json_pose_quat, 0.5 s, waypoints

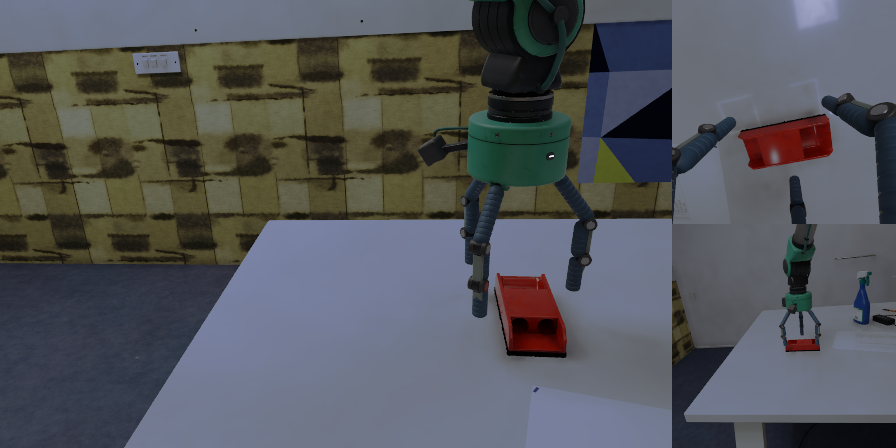R 831 -309 802, 0 1 -100, 27 96 0, 128. Camera 335 -662 1128, 55 75 -38, 79 -61 -6
{"arm": {"position": [0.831, -0.309, 0.802], "rotation": [0.002, -0.138, -0.990, -0.002], "gripper": 0.128}}

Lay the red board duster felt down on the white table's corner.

{"arm": {"position": [0.834, -0.314, 0.792], "rotation": [-0.001, -0.142, -0.990, 0.000]}}
